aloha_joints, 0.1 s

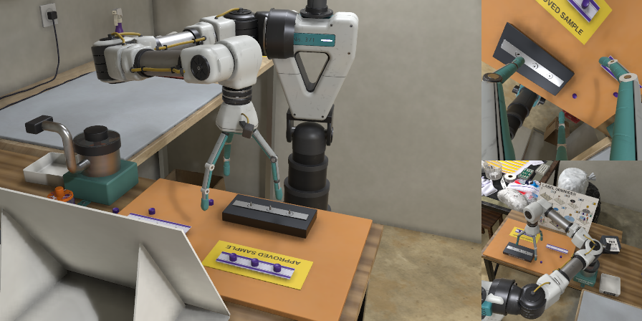R joints 92 40 -79 102 -90 100 -27, 499 -106 85, 0 0 -100, -2 -100 0, 171, tips 0 -92 199, 80 46 199, -80 46 200. Torso joints 301. Camera 1480 133 628, -88 -21 -42, -23 97 0
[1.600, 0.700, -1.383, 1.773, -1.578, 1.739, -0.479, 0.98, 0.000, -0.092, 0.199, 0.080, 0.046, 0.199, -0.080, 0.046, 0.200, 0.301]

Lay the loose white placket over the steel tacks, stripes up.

[1.602, 0.748, -1.384, 1.755, -1.586, 1.749, -0.666, 0.86, 0.000, -0.079, 0.199, 0.069, 0.040, 0.199, -0.071, 0.041, 0.199, 0.301]
